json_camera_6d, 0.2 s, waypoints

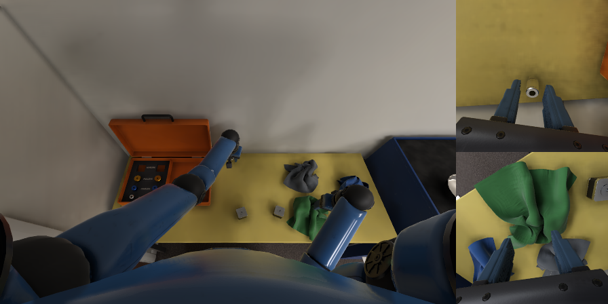R 387 224 752, 4 41 91, -96 -24 16, 58. L 21 31 993, 5 40 92, -96 -25 16, 36. Base. Head 0 57. Camera 887, 0 -54 -84
{"right": {"position": [0.387, 0.224, 0.752], "rotation": [-0.287, 0.877, -0.385, -0.957, -0.244, 0.157], "gripper": 0.058}, "left": {"position": [0.021, 0.031, 0.993], "rotation": [-0.289, 0.884, -0.368, -0.956, -0.247, 0.158], "gripper": 0.036}, "base": [0.000, 0.000, 0.000], "head": [0.000, 1.001]}

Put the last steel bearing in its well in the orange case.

{"right": {"position": [0.387, 0.225, 0.752], "rotation": [-0.281, 0.879, -0.386, -0.959, -0.240, 0.153], "gripper": 0.058}, "left": {"position": [0.021, 0.036, 1.000], "rotation": [-0.289, 0.885, -0.365, -0.956, -0.247, 0.159], "gripper": 0.036}, "base": [0.000, 0.000, 0.000], "head": [-0.001, 1.001]}
